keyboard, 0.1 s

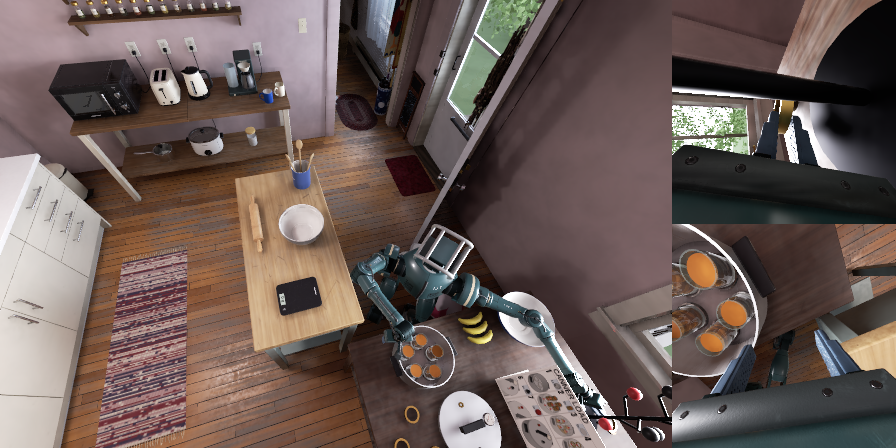R 321 1350 264, 0 100 1, -100 0 -3, 76. L 1304 1517 -24, 63 36 -68, -24 93 27, 14. Base. Camera 1565, 4 83 55, 100 -4 0

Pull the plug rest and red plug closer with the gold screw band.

L> x8
